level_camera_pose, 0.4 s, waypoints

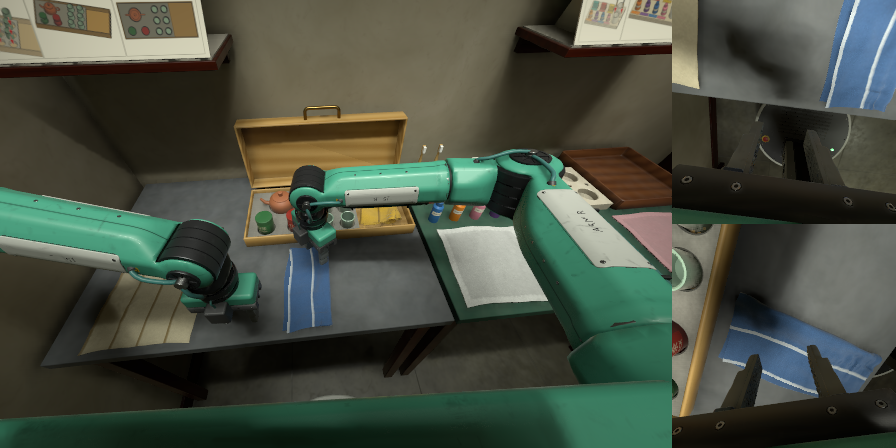R -50 536 376, 1 100 0, 63 -1 -78, 50. L -187 495 196, 0 100 -1, 100 0 6, 45. Base. Head -3 49. Camera 624, 0 75 66, 100 0 0
R488634344501600500563499422050 L453624299500600499600500506045 B500500500 E500500

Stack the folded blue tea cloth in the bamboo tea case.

R484640336500600500523500403050
